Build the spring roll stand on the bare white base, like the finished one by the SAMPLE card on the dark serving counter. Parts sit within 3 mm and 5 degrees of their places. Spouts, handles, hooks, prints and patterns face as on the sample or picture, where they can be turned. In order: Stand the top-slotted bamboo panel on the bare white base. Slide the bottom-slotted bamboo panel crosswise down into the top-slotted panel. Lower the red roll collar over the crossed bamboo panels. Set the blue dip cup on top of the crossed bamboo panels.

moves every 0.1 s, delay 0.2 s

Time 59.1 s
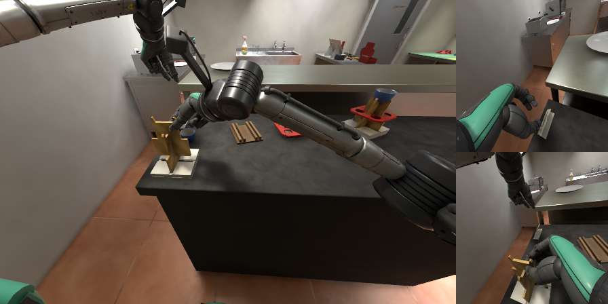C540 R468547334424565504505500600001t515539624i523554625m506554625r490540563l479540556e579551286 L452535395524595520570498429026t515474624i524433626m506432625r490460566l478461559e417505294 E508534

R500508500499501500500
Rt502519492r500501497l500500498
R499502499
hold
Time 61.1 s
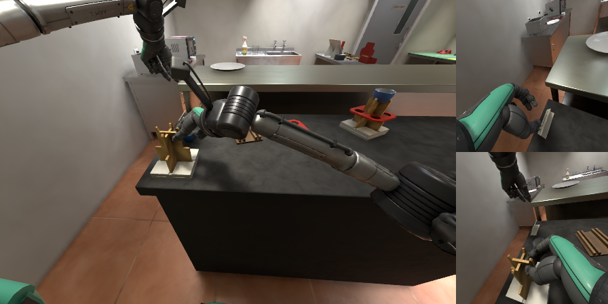C540 R468555334424565506508501600001t516539624i524554626m507555625r489543556l478542551e579555285 L452535395524595520570498429026t515474624i524433626m506432625r490460566l478461559e417505294 E508534

Rt500519492i497489495r500501500
hold
hold
hold
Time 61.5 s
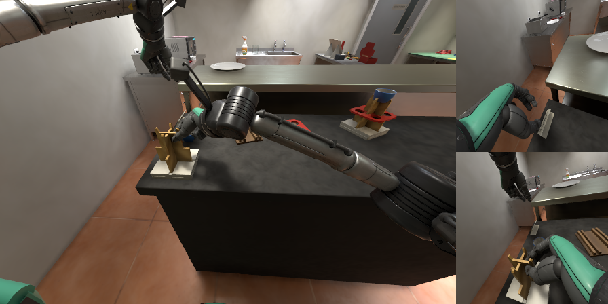C540 R468555334424565506509501600001t516539624i523554625m507555625r490543556l478542551e579555285 L452535395524595520570498429026t515474624i524433626m506432625r490460566l478461559e417505294 E508534

hold
R499504500t501524490i497486494m498488494
R498507500499500499500t501525489
hold
Ri498485494
hold
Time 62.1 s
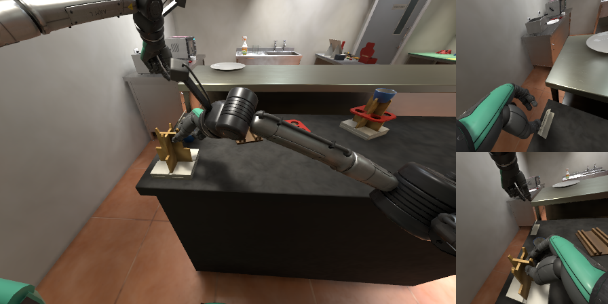C540 R468555334424565506508501600000t515539623i522554625m504555625r490543556l478542551e578556285 L452535395524595520570498429026t515474624i524433626m506432625r490460566l478461559e417505294 E508534

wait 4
R499502500t499525489i496486494 L492500500
R500500500t499519492i497489495m501490495 L484500499
R499499500t500507498i499496499m501497499 L472500497
Rt500499500i500501500m500501500 L465500496
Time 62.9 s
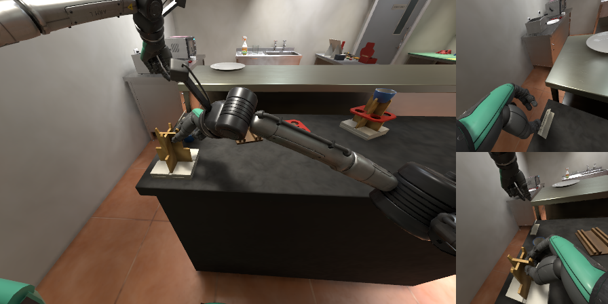C540 R468555334424565506509501600000t516539624i525554626m504554625r490543556l478542551e578555285 L450535395524595520570498429026t515474624i524433626m506432625r490460566l478461559e415505293 E508534

Rt500499500i500502500m499501500 L461500495
R500500499t500499500i500502500m499502500 L463500496
Rt500498500i500502500m499502500 L471500497
Rt500495500i500507500m500506500r500499501l500499501 L480499498
